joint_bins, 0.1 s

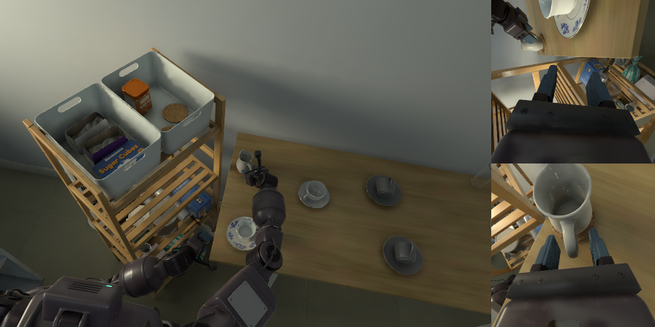R joints 57 37 -43 41 -89 40 -42, 835 -299 109, 61 41 -67, 56 -83 1, 50. L joints 23 -3 -54 103 -19 -69 127, 476 -174 124, 75 -39 -53, -47 26 -85, 50. Torso joints 288. Camera 0 -292 1402, 56 1 -83, 16 -98 9

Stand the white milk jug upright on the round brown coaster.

127 131 128 132 127 128 131 137 128 128 128 128 128 128 128 136 128
